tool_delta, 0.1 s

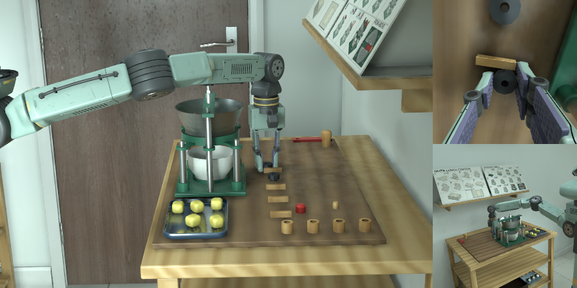R 112 555 1672, 0 100 0, -99 0 -14, 27. Base. Camera 589, -1 29 96, 100 3 0

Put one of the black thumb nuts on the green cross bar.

R500500494500500499473 B500500500
